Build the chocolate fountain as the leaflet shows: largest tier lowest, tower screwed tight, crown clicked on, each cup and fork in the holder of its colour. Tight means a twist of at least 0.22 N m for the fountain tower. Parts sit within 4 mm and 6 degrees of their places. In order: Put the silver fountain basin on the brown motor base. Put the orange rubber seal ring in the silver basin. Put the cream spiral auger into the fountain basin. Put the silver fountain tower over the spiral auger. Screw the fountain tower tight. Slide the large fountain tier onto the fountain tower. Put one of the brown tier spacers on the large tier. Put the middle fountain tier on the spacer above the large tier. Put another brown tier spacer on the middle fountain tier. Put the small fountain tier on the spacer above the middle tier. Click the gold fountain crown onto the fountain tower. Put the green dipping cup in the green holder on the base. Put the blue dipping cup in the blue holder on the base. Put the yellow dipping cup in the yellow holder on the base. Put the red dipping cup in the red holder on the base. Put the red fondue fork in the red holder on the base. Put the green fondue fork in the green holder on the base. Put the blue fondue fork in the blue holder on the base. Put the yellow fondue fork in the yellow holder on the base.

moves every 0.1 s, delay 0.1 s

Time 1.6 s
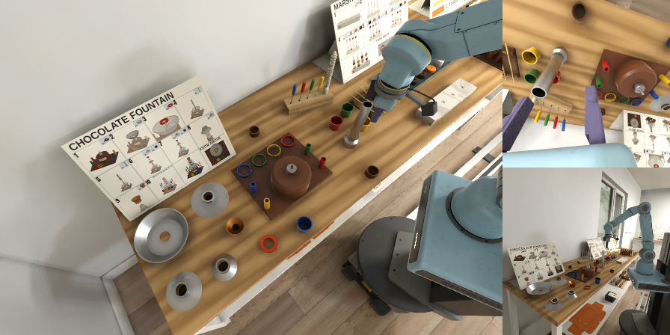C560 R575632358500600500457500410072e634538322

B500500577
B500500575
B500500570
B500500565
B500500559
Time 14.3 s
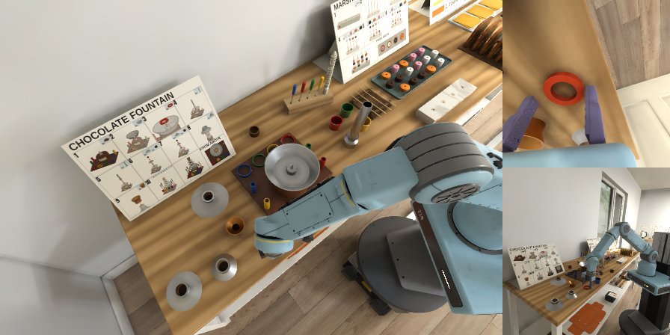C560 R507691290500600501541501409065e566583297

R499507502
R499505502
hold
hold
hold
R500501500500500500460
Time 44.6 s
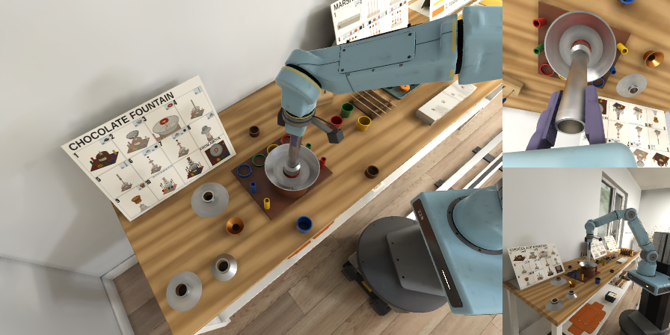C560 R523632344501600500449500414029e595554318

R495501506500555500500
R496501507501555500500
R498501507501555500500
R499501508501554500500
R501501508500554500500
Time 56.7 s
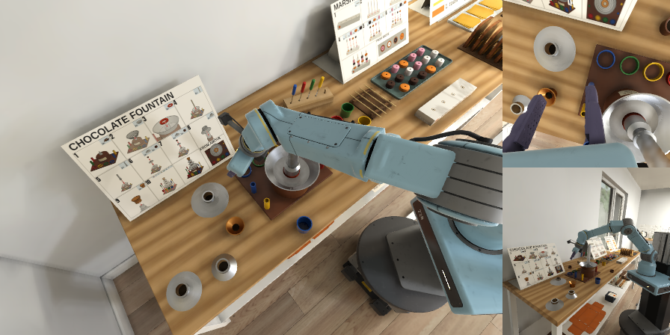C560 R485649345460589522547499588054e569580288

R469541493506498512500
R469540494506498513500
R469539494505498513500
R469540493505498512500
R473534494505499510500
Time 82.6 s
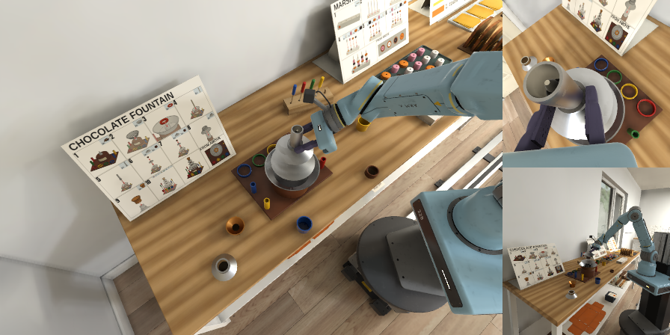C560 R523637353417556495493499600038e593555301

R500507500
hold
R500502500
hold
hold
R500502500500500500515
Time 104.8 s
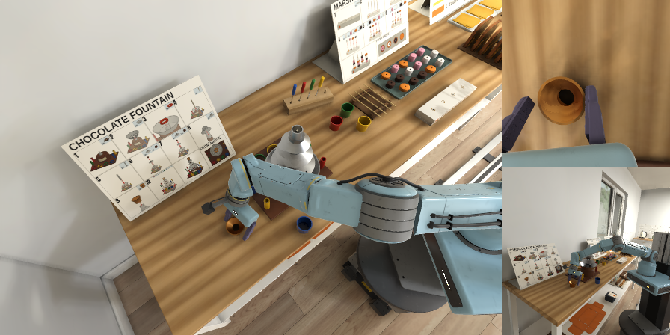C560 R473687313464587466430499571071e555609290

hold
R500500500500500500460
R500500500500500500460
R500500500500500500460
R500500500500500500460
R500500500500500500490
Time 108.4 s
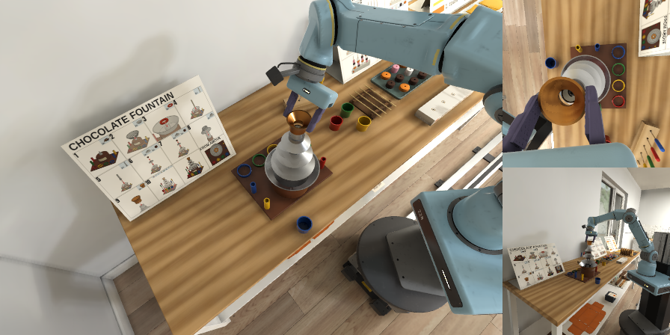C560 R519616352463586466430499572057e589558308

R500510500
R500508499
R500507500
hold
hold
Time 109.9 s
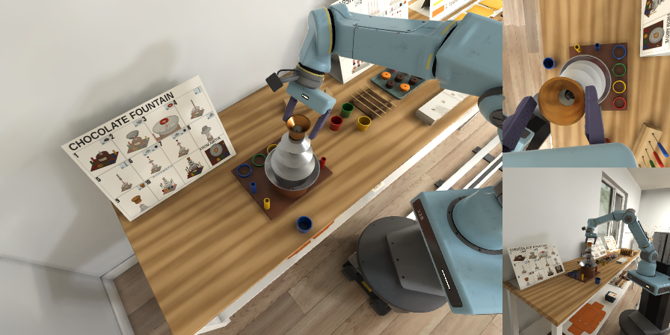C560 R518619352463586465430499572070e588559308

R500500500
R499500501
R499497502
R499493502
R502488503501498499500
R506484507502496498500
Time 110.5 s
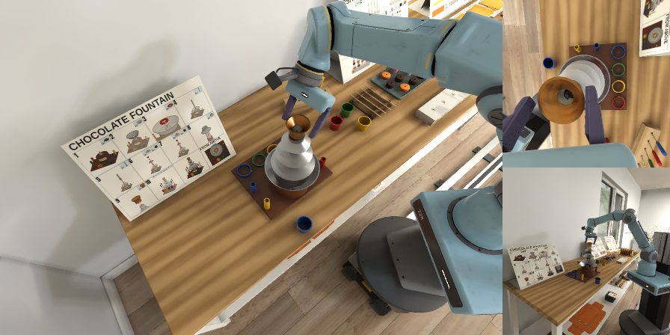C560 R518618352463586466430499572070e588559308

R513490514504493497500
R520506522506489496500
R524520527507486495500
R526527528507485494500
R526530527508485495489
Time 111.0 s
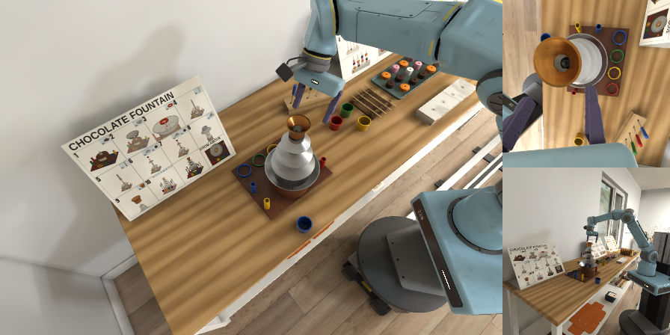C560 R526618361475591468420499559070e589558314

R526532528509485495500e493507508
R525532528509485496500
R524532527509486496500
R525532527510486497500
R524532528510485497500
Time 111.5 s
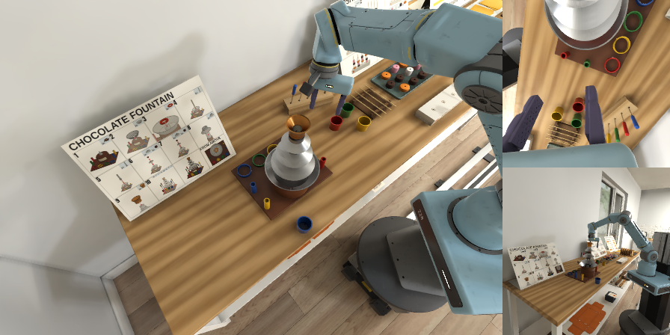C560 R541635375491597478406499534059e586562320

R524531528510485498500
R524532528510485498500
R524532528510485499500
R523531528510486500500
R523531527510486500500
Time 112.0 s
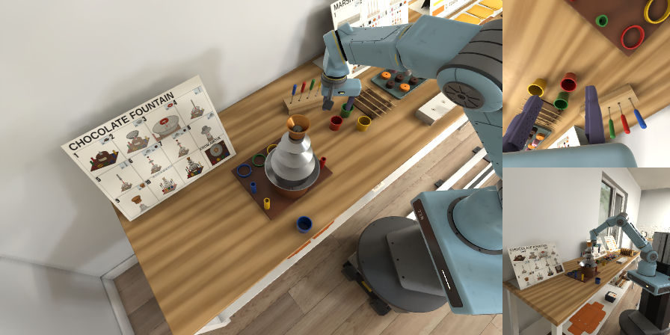C560 R555652390499600495400500506059e584565326

R524531528510486501500
R523530528510486502500
R524530529510485502500
R524529529510485502500
R524527530510486503500
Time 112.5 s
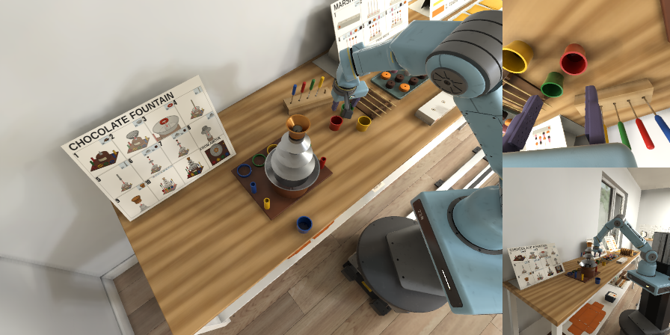C560 R568669405497599512402500478059e585568337

R521522527508488503500
R516515520506491503500
R510508512504494502500
hold
hold
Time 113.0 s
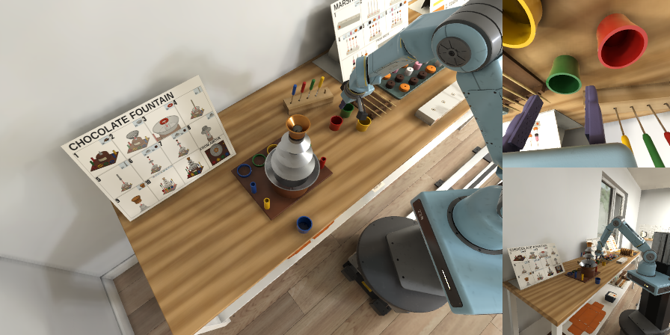C560 R578679417490597523409501459059e594569352

hold
hold
R500506500
R500511500
R501514501500501500500
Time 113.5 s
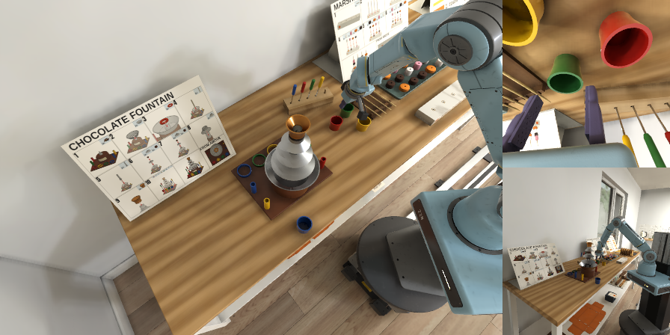C560 R578680417490597524409501459059e595569353

R501513501
R501510501
R501506501500500500460
R500502500500500500460
R500501500500500500460
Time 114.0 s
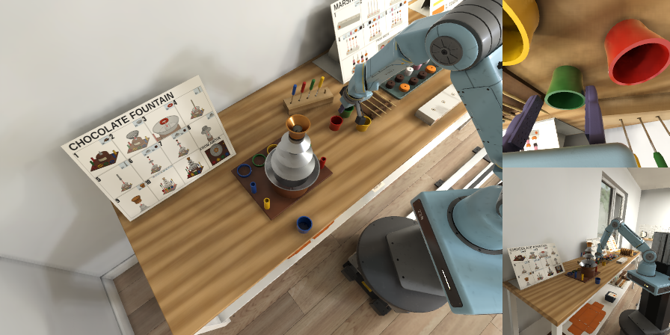C560 R579686417490597524409501459057e594572356

R500500500500500500460
R500500500500500500490
R500500500500500500490
R500499500500500500490
R500493500
R499485499500499500500e500493490
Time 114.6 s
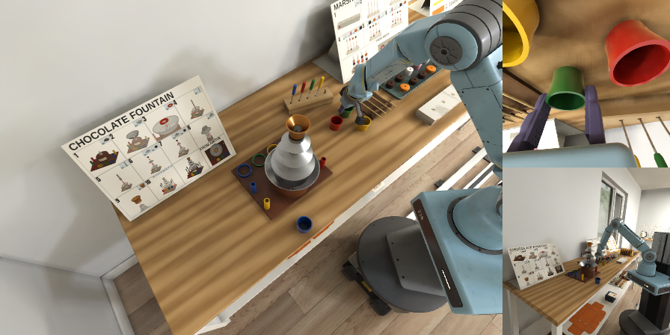C560 R579686417490597524409501459045e594572356

R496477497500496500500e502488485
R493472495500491500500e506485484
R485475490500482500500e509485489
R477482484500474500500
R472489481500470500500
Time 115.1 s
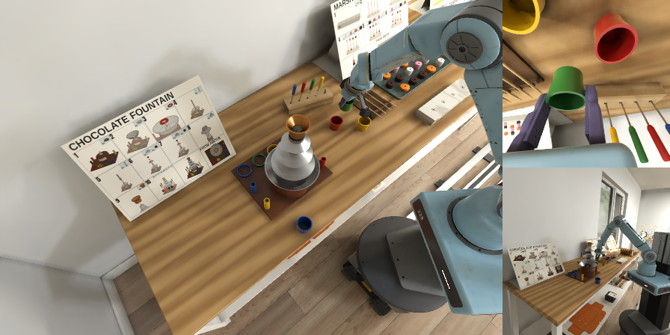C560 R575675415487597522416501446045e597566350

R471492480500469500500
R470494479500468500500
R471496479500468500500
R471497479500468501500
R471499479499469501500
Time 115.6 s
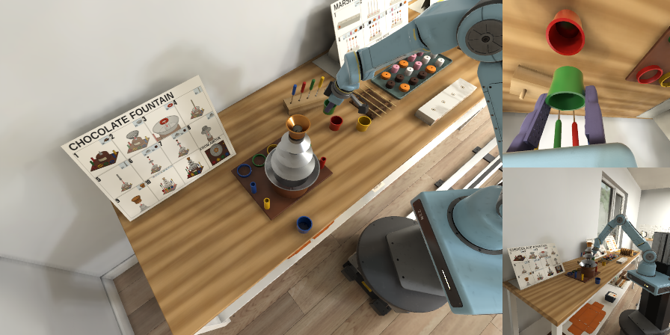C560 R559671405478597511460501408045e600563350

R471500479499469500500
R471501479500469500500
R471502479500468500500
R471503479500469500500
R471503479500469500500
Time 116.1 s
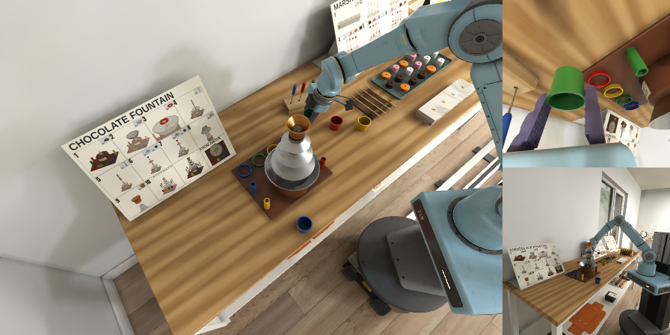C560 R543671394476597496519500402045e599567353

R471504478500468501500
R472505479500468501500e484517503
R472505480500469500500
R472505479500469500500
R472506480500468500500
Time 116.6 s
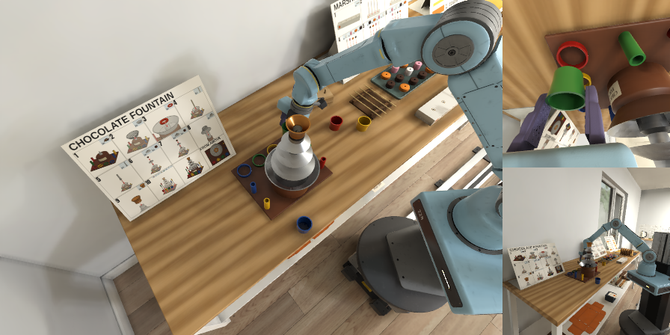C560 R527673383483597483571500429045e591575356

R472507480500468500500
R473508480500469500500
R474508480500469500500
R475509482500471500500
R480508486499477500500
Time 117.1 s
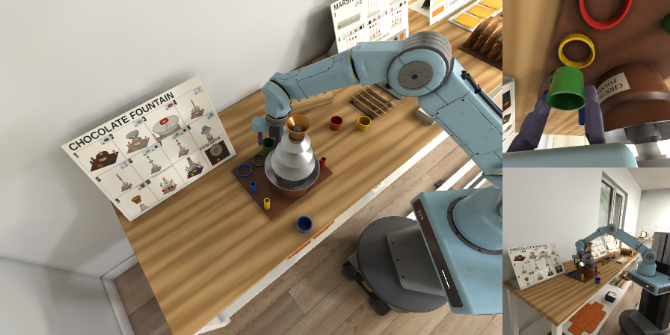C560 R512677372496597476598499482045e579589356

R487505491500484500500
R494502496500492500500
hold
hold
hold
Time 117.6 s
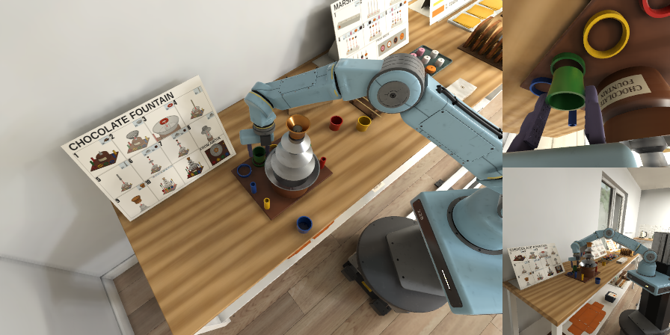C560 R505680368503597475600499508045e573597354

R499503500500500501500
R498507500
R499510499
R500510499
R500509500
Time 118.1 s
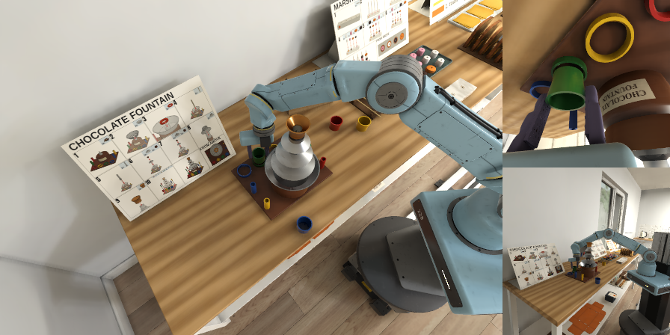C560 R505682368502597475600500508045e573598355

R500507501
R500504500
hold
hold
R500501500500500500515
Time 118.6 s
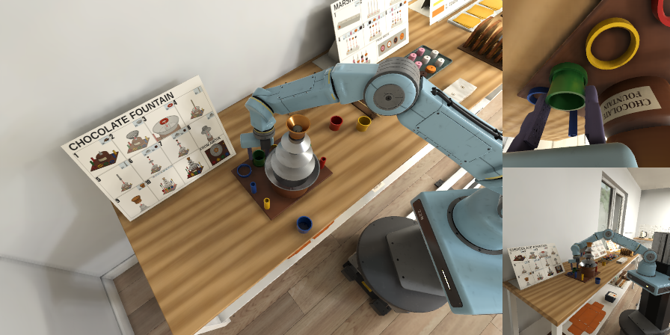C560 R505685368502597475600500508045e573600355

R500501500500500500513
R500501500
hold
R500498500
R502494500
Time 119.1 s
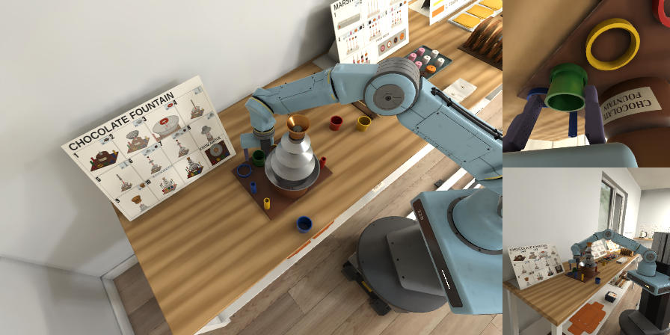C560 R505685368502597475600500508058e573600355

R501485499501500500500
R497474498503501501500
R490465493506501501500
R483459488510502501500
R478458481512502501500
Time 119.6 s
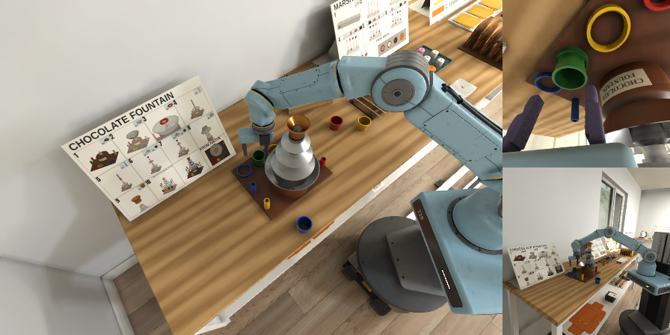C560 R503675367501598480600500507058e574593351

R478459475513502501500
R482465468514503501500
R487471460514503501500
R495483455514502500500
R503495453514502500500
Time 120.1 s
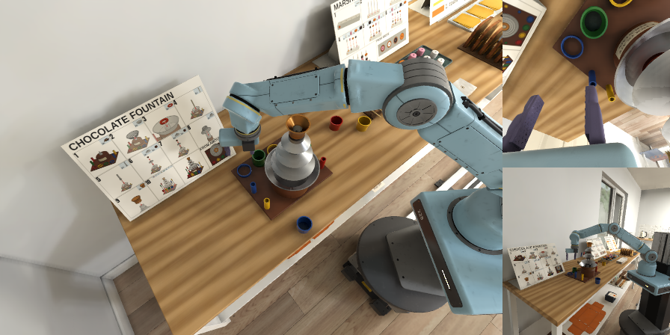C560 R493655352499600504600501502058e570584332

R511506453514502500500
R518513455514502500500
R524520458513502500500
R529523463513502500500
R532525468514503500500
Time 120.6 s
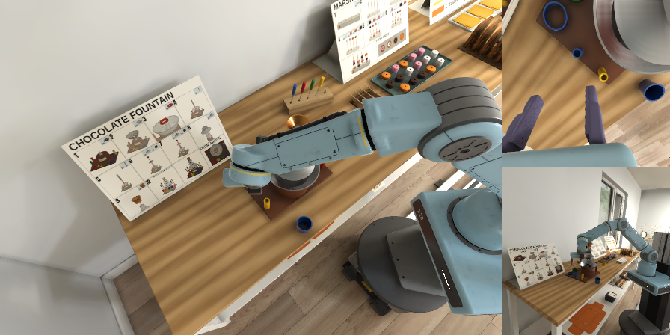C560 R499658327500596529600500498058e572574308

R535526471514503500500
R538525476514502500500
R543525479514502499500
R545523484513502499500
R548521490513503499500e511503460
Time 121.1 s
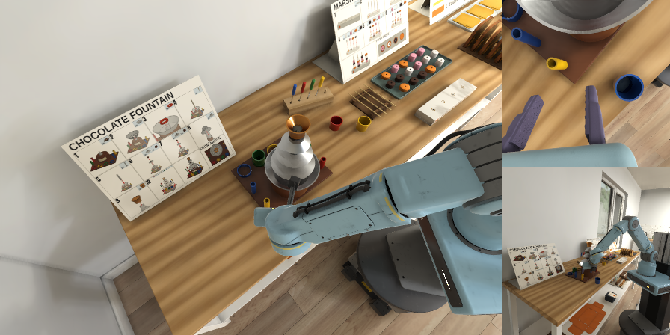C560 R518671312503585552600500494058e576572287

R543515495512502499500e510503465
R533509498509501499500
R520505501505501500500
R508502500502501500500
hold
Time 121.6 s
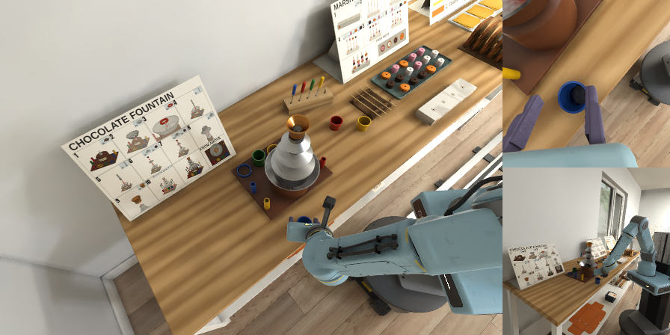C560 R538679309506574567600501491058e580573272

hold
R499505500
R499511501501500499500
R499513501
R498512500
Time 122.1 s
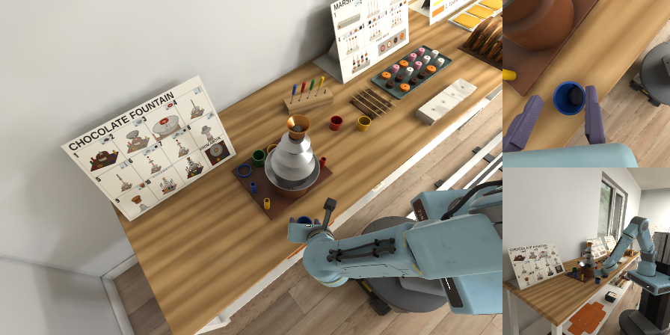C560 R538681309507573568600500490058e579575271

R498509500
R498506500
R499503500
hold
hold
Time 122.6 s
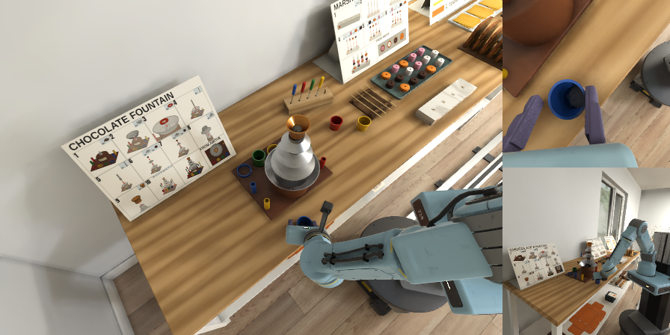C560 R537685309507573568600500490058e576578270

R500499500500500500460
R500500500500500500460
R500500500500500500460
R500500500500500500460
R500500500500500500490
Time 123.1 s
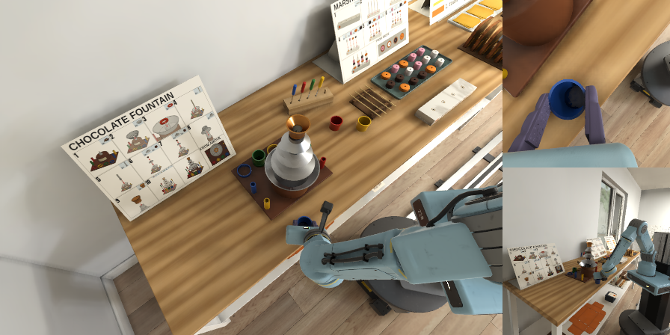C560 R537685309507573568600500490044e576578270

R500500500500500500490
R500499500500500500490
R500493500
R500486500
R496478498500501500500
R489474496
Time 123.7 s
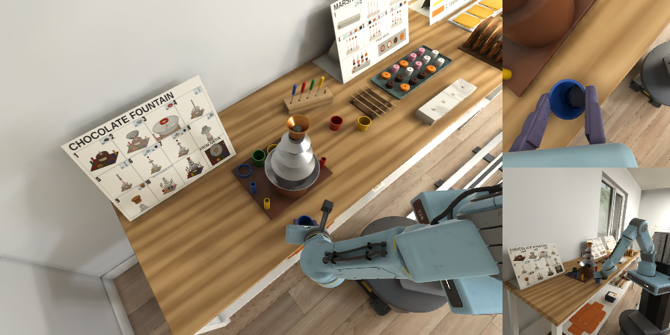C560 R537682309507573568600500490043e578576270

R476475497500502500500
R465480500500502500500
R460484509500503500500
R459485518500503500500
R460486525500503500500
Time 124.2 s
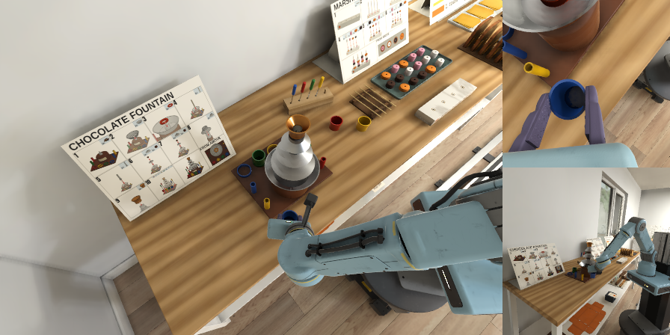C560 R523670310510573567599500486043e576576275

R462489530500503500500
R465492534500503501500
R467494537500502501500
R470498538500502500500
R472503540500503500500
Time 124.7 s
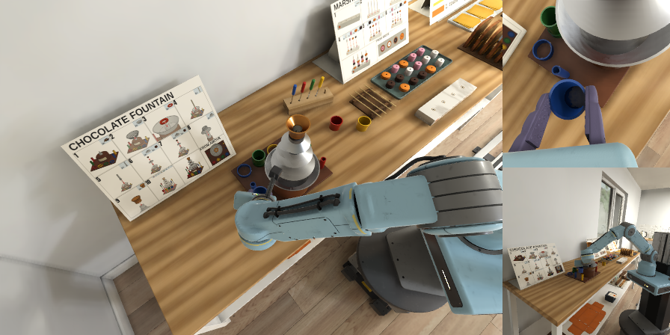C560 R504665327513574566598500481043e566585286

R476509542500503501500
R480514542500503501500
R486520540500503500500
R491525537500502500500
R496523529500502501500
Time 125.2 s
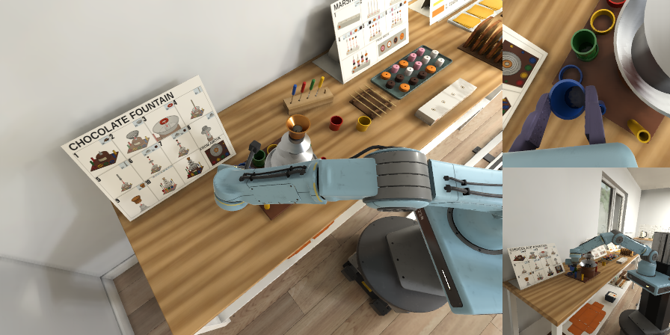C560 R492670349517574565597499475043e557600300

R499517519
R500509508
hold
R500500499
hold
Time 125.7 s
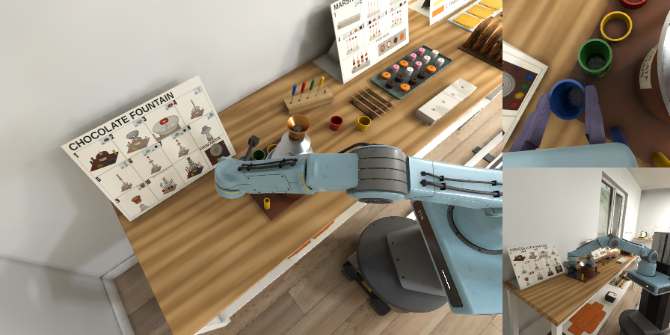C560 R492678358518574565596500474043e555607306

R500501500
R499503500500500499500
R499506500
R499509500
R499510500
R500510500
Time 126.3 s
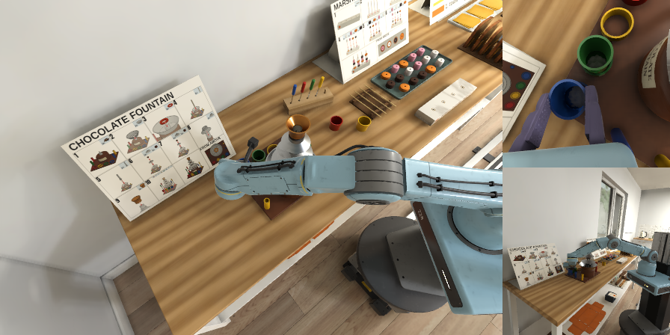C560 R491680358518574565596499474043e554609307

R500508500
hold
hold
R500502500500500500514
R500502500500500500513
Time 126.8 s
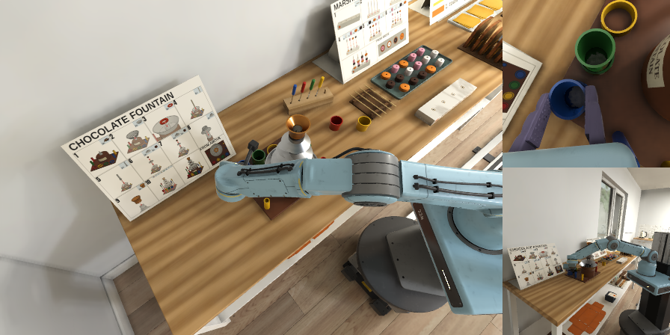C560 R491683358518573565596500473043e553611307

hold
hold
R500499500
R501496499
R502491499
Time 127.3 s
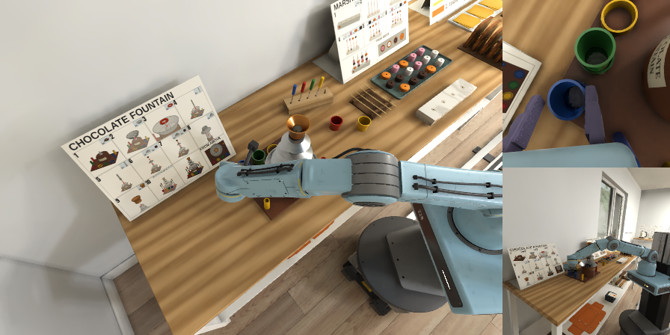C560 R491683358518573565596500473056e553611307

R502480501498500500500
R501468505497500500500
R502458511494500502500
R504456515492500502503
R511457521490500502500
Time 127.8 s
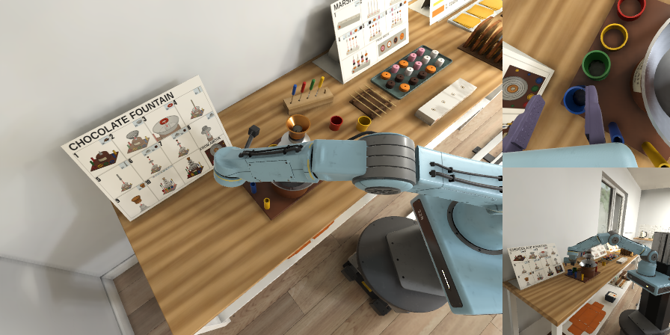C560 R492668361517578560596500474057e557601309

R518462524490500502500
R527468527490500503500
R534476527490500503500
R540484528490501502500
R543491527489501502500
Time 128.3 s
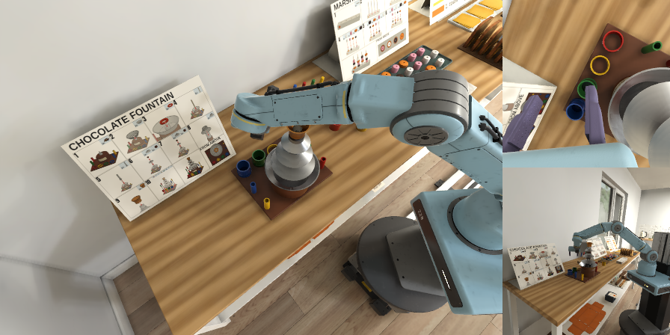C560 R507651374513588545596500474059e570580321

R544498525489500502500
R546502524490500503500
R546506522490500503500
R546509520490500502500
R547511519490500502500
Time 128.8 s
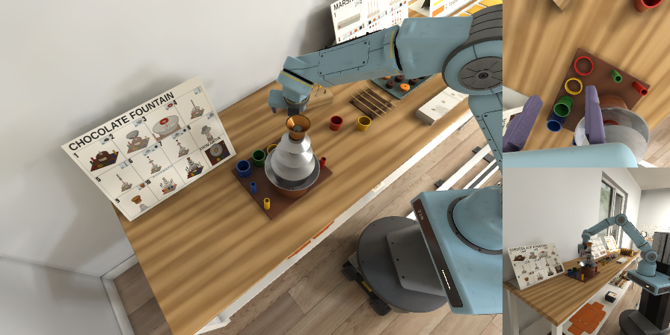C560 R532652386508596527596500473059e588565334

R548513519490501502500
R547515518490501503500
R547517517489500503500
R547517515489500502500
R547518513490500502500
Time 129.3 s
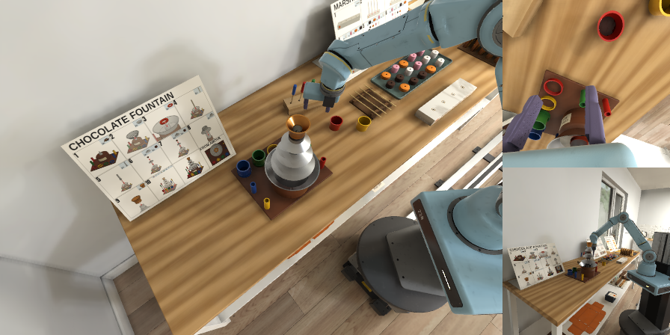C560 R558660395503600508596500473059e603559347

R547520511490500503500
R548521510490500503500
R548521509490500502500
R546521507490500502500
R547523504489501502500
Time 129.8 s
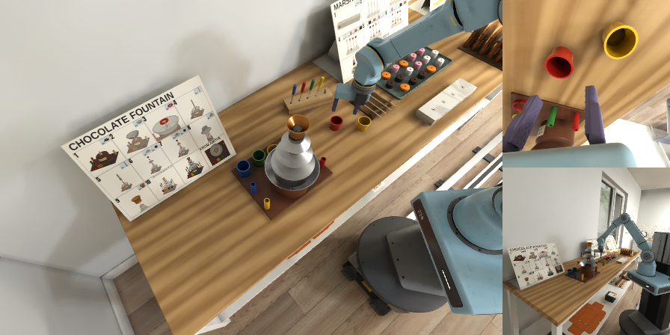C560 R584671400498599490596500473059e619560360

R545522501490501502500
R535517499493500502500
R523511498495500502500
R512506499497500501500
hold
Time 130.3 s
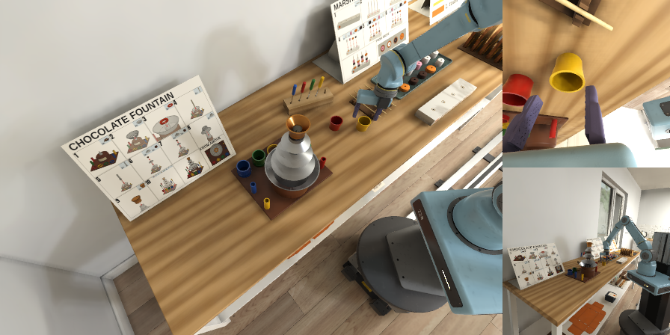C560 R603680399493597476596500473059e633564371

hold
hold
R499505500500500499500
R498511500
R497514500500500499500
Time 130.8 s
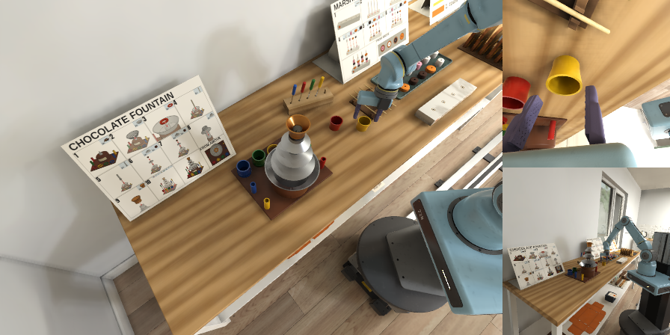C560 R603682399494597476596499473059e633565372

R498512500
R498509500
R498506500
R499503500
hold
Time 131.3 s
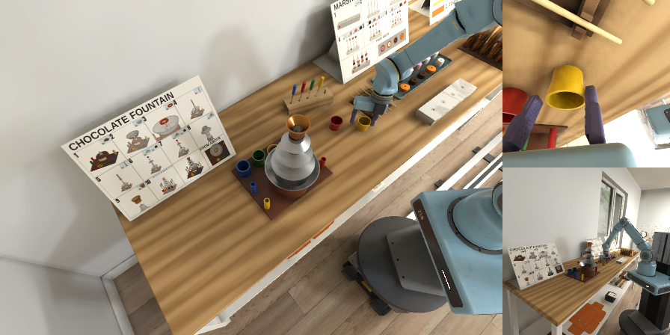C560 R601687399495597476596499473059e631569375

hold
R500500500500500500460
R500500500500500500460
R500500500500500500460
R500500500500500500460
R500500500500500500490
